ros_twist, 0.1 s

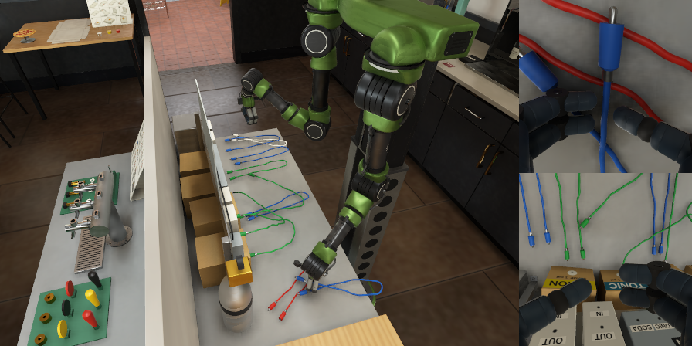R 316 -420 350, 0 18 -98, -20 96 17, 23, tips 0 -21 130, 12 20 130, -12 19 130. L 226 271 5, 0 1 -100, -56 -83 0, 14, tips 0 15 128, 12 -16 130, -12 -16 130. Base. Camera 590 912 1229, -17 -73 -66, -97 25 -2

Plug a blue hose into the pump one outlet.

right_twist: {linear: {x: 0.000, y: 0.000, z: 0.000}, angular: {x: 0.00, y: 0.00, z: 0.00}}
right_gripper: {position: 0.023}
right_thumb: {thumb_x: 0.000, thumb_y: 0.000, thumb_z: 0.000}
right_index: {index_x: 0.000, index_y: 0.000, index_z: 0.000}
right_middle: {middle_x: 0.000, middle_y: 0.000, middle_z: 0.000}
left_twist: {linear: {x: 0.000, y: 0.000, z: 0.000}, angular: {x: 0.00, y: 0.00, z: 0.00}}
left_gripper: {position: 0.017}
left_thumb: {thumb_x: 0.000, thumb_y: 0.000, thumb_z: 0.000}
left_index: {index_x: 0.000, index_y: 0.000, index_z: 0.000}
left_middle: {middle_x: 0.000, middle_y: 0.000, middle_z: 0.000}
cmd_vel: {linear: {x: 0.000, y: 0.000}, angular: {z: 0.00}}
